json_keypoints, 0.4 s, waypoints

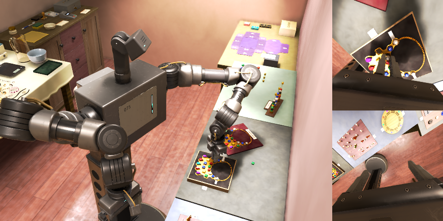R 446 -382 404, 0 0 -100, 0 -100 0, 110. L 345 306 57, 0 0 -100, 91 -42 0, 12. Camera 898 -715 1206, -52 61 -60, 75 66 0
{"right": {"points": [446.5, -382.3, 523.5, 446.5, -317.3, 403.5, 446.4, -447.3, 403.5]}, "left": {"points": [345.0, 305.7, 177.2, 359.6, 298.9, 57.2, 330.1, 312.4, 57.2]}}

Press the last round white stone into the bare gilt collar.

{"right": {"points": [446.4, -382.2, 523.6, 446.5, -317.1, 403.6, 446.2, -447.1, 403.6]}, "left": {"points": [345.2, 305.9, 162.0, 354.1, 301.7, 42.0, 335.8, 310.1, 42.0]}}
